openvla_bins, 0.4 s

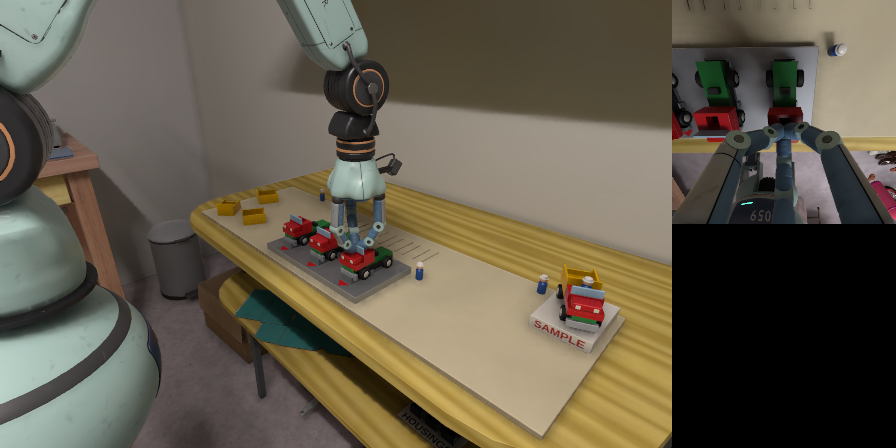R 34 32 653, 3 91 41, 18 40 -90, 0, tips 0 -7 146, 6 3 146, -9 5 147. Base. Camera 384, -2 -91 -41

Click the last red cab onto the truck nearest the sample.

128 132 130 128 128 128 0 128 128 128 128 128 128 128 128 128 128 128 128
